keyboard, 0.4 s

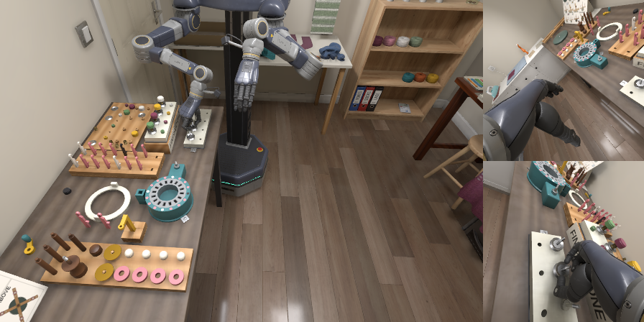R -214 745 925, 0 100 0, -60 0 -80, 16, tips 17 25 106, 17 68 107, 6 45 64, -10 42 58, -22 41 52. L 7 532 830, 0 100 0, 27 0 96, 96, tips 15 12 123, 21 -106 124, 4 -106 125, -13 -107 122, -28 -104 102. Base. Camera 1629, 1 72 69, 100 -1 0

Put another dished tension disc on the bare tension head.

R> z5 thumb 0 -6 1 index -1 7 1
